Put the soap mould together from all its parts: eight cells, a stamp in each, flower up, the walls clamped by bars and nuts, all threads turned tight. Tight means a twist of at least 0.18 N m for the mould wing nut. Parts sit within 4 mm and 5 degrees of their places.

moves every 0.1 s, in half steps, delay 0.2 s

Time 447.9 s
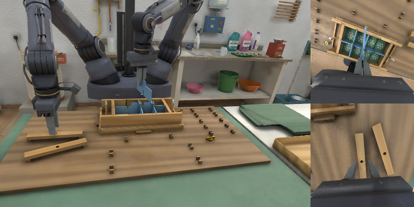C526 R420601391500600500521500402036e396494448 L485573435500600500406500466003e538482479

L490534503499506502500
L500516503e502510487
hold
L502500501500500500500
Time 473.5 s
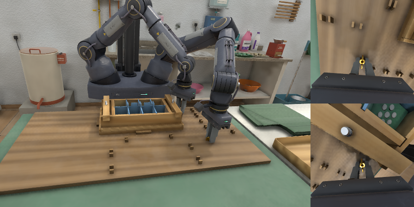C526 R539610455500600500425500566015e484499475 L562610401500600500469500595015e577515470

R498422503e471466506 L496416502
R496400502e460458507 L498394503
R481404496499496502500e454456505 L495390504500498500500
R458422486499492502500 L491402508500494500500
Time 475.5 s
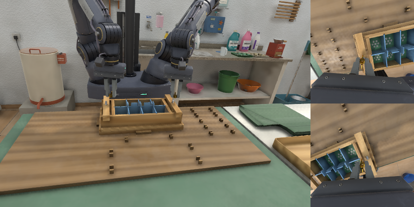C526 R461581425501600500400501508015e419474470 L527582437501600499400501508015e560482494

hold
R500500503
R500500500500500500500
hold
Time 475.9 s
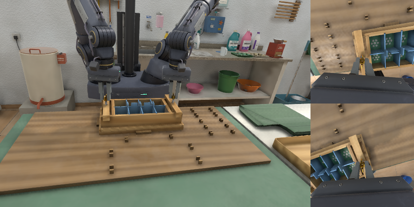C526 R458584423500600500400500504015e418475469 L526584438500600500400500504015e560482494

R499498502
hold
hold
L500500503
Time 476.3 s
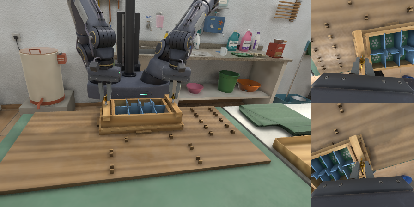C526 R458584423500600500400500504015e418475469 L526584438500600500400500504015e560482494

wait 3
R500500503 L500500500
R499502504 L500502500
R501506506 L502506501
R500508503 L500508503
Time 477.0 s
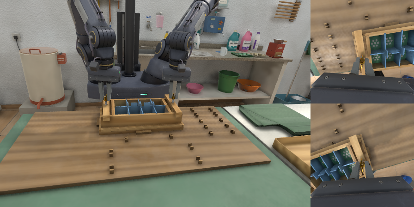C526 R458584423500600500400500504015e418475469 L526584438500600500400500504015e560482494

R500510503 L500510503
R499510502 L499510502
R499510502 L499510502
R499508502 L499508502
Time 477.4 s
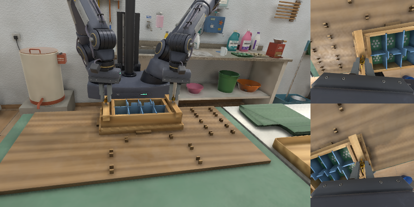C526 R458586424500600500400500504015e419475468 L527586438500600500400500504015e560483492

R499506502 L499506502497500500500
hold
R499496502 L499498502500500500500
hold
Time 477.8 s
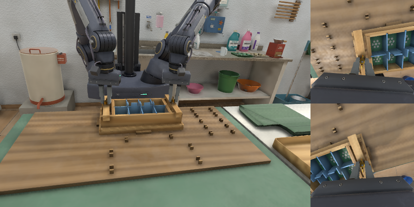C526 R458588424500600500400500504015e420475467 L526588438500600499400500504015e560483492

hold
hold
hold
hold
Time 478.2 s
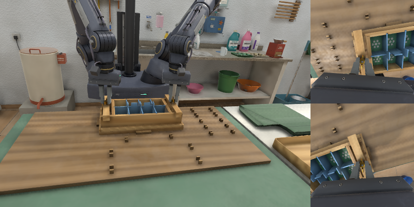C526 R458588424500600500400500504015e420475467 L526588438500600500400500504015e560483492

R499500502500534500500 L500500503500534500500
R499502502500566500500 L500500503500568500500
R499502502500582500500 L500500503500584500500
R499500502500584500500 L500500503500584500500
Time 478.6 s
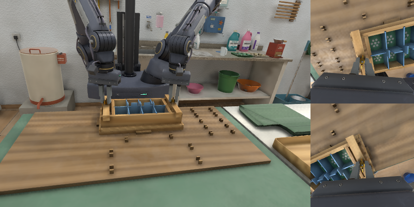C526 R458588424500600500402500519015e420475467 L526588438500600500402500519015e561483492

R499498502500584500500 L500500503500582500500
R499498502500578500527 L500500503500578500527
R499498502500550500500 L500500503500550500500
R499498502500522500500 L500500503500522500500
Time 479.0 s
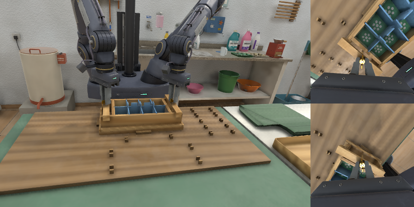C526 R458588424500600500429500571015e424474469 L526588438500600500429500570015e564485491

hold
hold
R499500502
R494498501500498500500 L494496501498498499500
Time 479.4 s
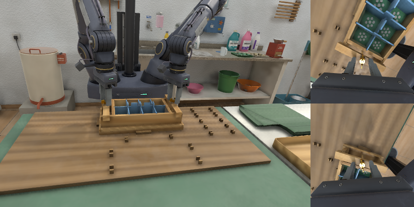C526 R458588424500600500442500581042e426474470 L527588438500600500442500581042e565486491

R477490501500488500500 L476490499498488499500
R456484502500478500500 L456484502500478500500
R450486510500472500500 L449486512500472500500
R459494522500472500500 L459494522500472500500e486494495
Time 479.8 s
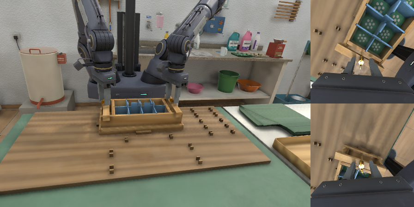C526 R455587423500600500437500578042e425474470 L524587438500600499437500578042e564486491

R476498532500472500500 L476498532500472500500
R490500540500472500500 L490498540502472501500
R509500539500470500500 L510498537500470500500
R527500527500470500500 L527500527500472500500
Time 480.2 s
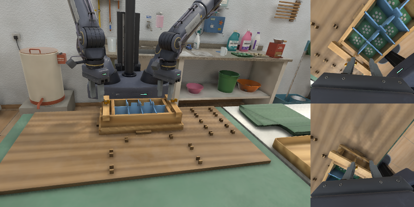C526 R448586428500600500422500562042e416472475 L517586443500600499422500562042e560483492

R538498509502472501500 L538500509500472500500
R540500490502472501500 L540500490502470501500
R531500471500472500500 L530500470500470500500
R521500458498470499500 L521500458500472500500
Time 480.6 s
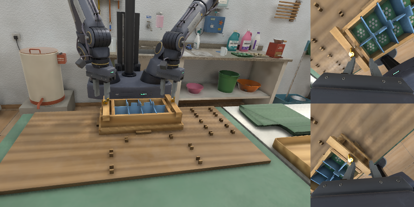C526 R453586431500600500412500547041e417472475 L522586446500600499412500547041e561481496

R501498451498470499500 L500500453500472500500
R482498454498472499500 L482500454498472499500
R465500467498474499500 L464498468498472499500
R456500485500472500500 L456498485498472499500
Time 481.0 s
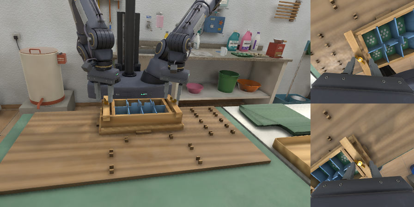C526 R456586423500600500404500528042e420474469 L525586438500600500404499528042e561483492

R455498507500472500500 L457498508499472502500
R462498521499472502500 L462498521499472502500
R478500533499472502500 L477498535499472502500
R499500539500472500500 L496500539500472500500
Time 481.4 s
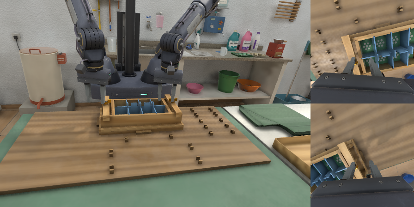C526 R448586421500600500400500506042e414475470 L516586436500600499400500506042e556483487

R521500535500470500500 L519500534502470501500
R535498523500470500500 L535500523502470501500
R543500502502472501500 L543500502500472500500
R542500487502472501500 L544500488500472500500
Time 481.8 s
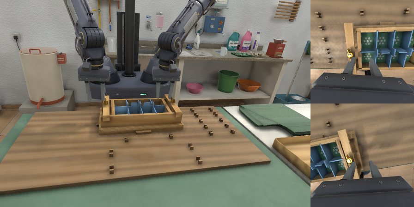C526 R450586427500600499401500486041e413474472 L518586441500600499401499485041e556480493

R537500467500470500500 L537500467500470500500
R522498457498472499500 L522498457500472500500e507516473
R501498451500472497500 L500500453501472498500
R482500457498472499500 L482500457500472500500
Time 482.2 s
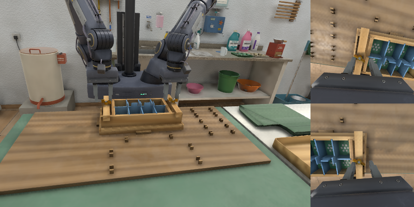C526 R456586423499600500405499468042e417475468 L525586438500600500405499468042e557481493

R466500475500472500500 L465498474498472499500
R460498490499472502500 L460498490498472499500
R460498507500472500500 L461498509497472500500
R469500525500472500500 L469498525499472502500
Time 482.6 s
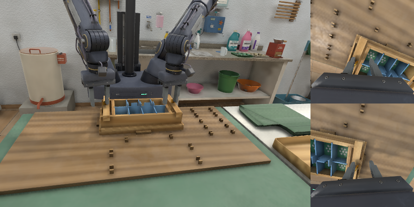C526 R452586416500600500415500448043e415477464 L521586430500600500415500448042e554483485

R487500538500472500500 L487498538499472502500
R506500542499472502500 L505498541500472500500
R528498533499472502500 L528500533500472500500
R540498520500472500500 L540500520500472500500
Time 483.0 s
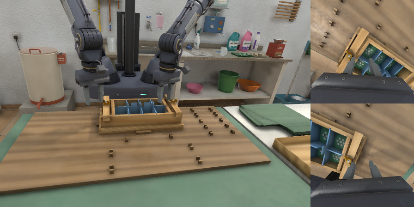C526 R448586420501600500425500434042e411476466 L517586435500600499425500433042e552481487

R548500503500470500500 L549500504502472501500
R548500486500470500500 L548500486502472501500
R538500466500472500500 L537500467500470500500
R521498455500472500500 L521500458501470498500
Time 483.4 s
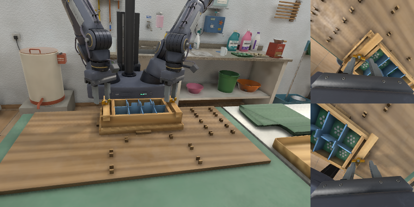C526 R455586423500600499440499420042e413476466 L524586437500600499440499420042e553479492

R498498456500472500500 L499500457500472497500
R481498466500472500500 L480500463498474499500
R467500478498472499500 L467498478497474500500
R461500496498472499500 L461498496500472500500
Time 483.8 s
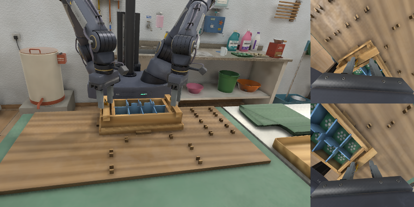C526 R459586415500600500458500409043e416480460 L528587429500600500458500409043e553481488

R465500517500472500500 L467498518498472499500
R475500534499472502500 L473498533500470500500
R493500542499472502500 L493498542499470502500
R512498544500472500500 L513498542499470502500
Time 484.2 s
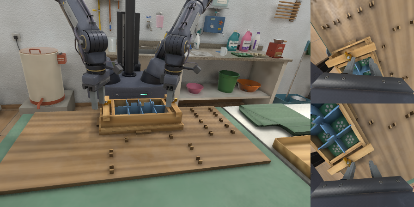C526 R453587414500600500476500403042e411480460 L521587429501600500476500403042e549481485

R531498535502470501500 L533500537500472500500
R545498523502470501500 L543500522500472500500
R549500501500472500500 L549500501500472500500
R544500485500474500500 L544500485500474500500e515508496
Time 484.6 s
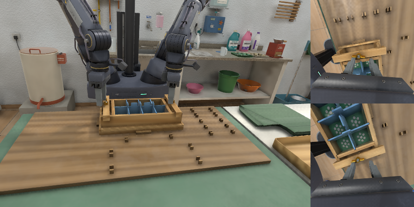C526 R455586421500600499497499400042e410478463 L524586436500600499497499400042e549478491

R528500486 L528500486500484500500
R507500498500494500500 L507500498
R481504516 L480504517
R463510530 L463510530
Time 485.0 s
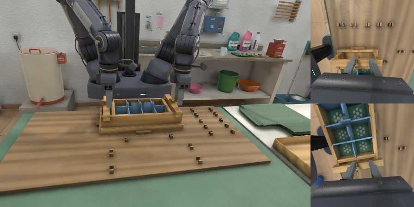C526 R463587419499600500512500401042e414481459 L532587434500600500512500401042e552479492

R468510526 L468508526
R486506512 L487504510
hold
hold
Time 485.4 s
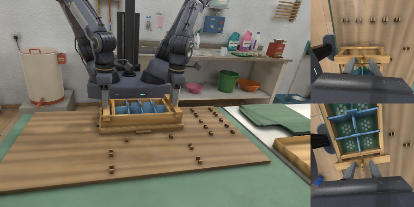C526 R458588424500600500512500401042e411479461 L526588438500600499512499401042e550478493

hold
hold
R499498502500500500466 L498498503500500500466
hold
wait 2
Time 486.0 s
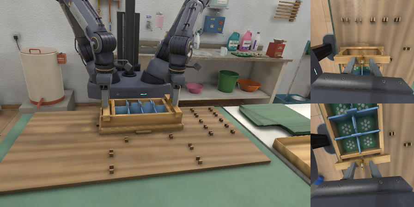C526 R458588423500600500512500401042e411479461 L526588438500600499512499401042e550478492

L502500501
hold
hold
hold
